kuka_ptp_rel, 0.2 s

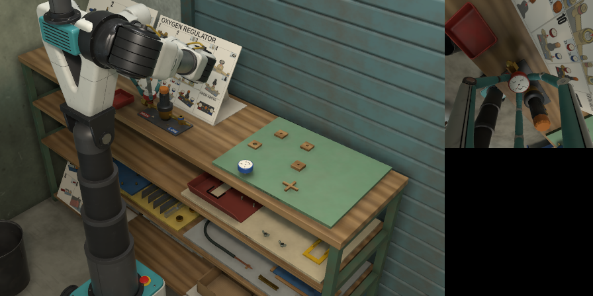R joints 59 -10 -84 84 58 -104 157, 430 219 931, -1 -13 -99, 40 -91 11, 43, tips 0 -28 198, 25 14 199, -24 15 200. Torso joints 497. Base. Camera -761 -1120 1971, 62 52 -59, 64 -77 1

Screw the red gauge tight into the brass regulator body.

PTP_REL {A1 0.12, A2 -0.15, A3 -0.17, A4 -0.24, A5 0.00, A6 -0.01, A7 -0.28}
GRIP(28.9)
SET_thumb({thumb_x 0.0, thumb_y -9.1, thumb_z 1.7})
SET_index({index_x 12.7, index_y 9.2, index_z 4.7})
SET_middle({middle_x -12.6, middle_y 9.4, middle_z 4.9})
